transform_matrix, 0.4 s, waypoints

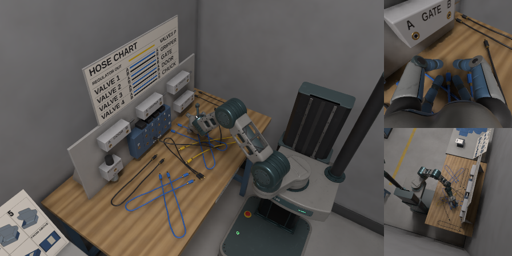R -79 -588 51, -62 -52 -59, -14 81 -57, 38, tips 0 -28 158, 29 0 157, 0 29 158, -29 0 157. Base. Camera 967 29 1146, -62 -38 -69, -53 85 1
matrix: -0.775 -0.136 -0.617 -0.079 0.273 0.809 -0.521 -0.588 0.570 -0.572 -0.590 0.051; gripper: 0.038; thumb: 0.000 -0.028 0.158; index: 0.029 0.000 0.157; middle: 0.000 0.029 0.158; ring: -0.029 0.000 0.157
base: 0.000 0.000 0.000

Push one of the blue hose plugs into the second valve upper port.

matrix: -0.780 -0.150 -0.607 -0.078 0.259 0.806 -0.532 -0.586 0.569 -0.573 -0.590 0.028; index: 0.029 0.000 0.158; middle: 0.000 0.028 0.158
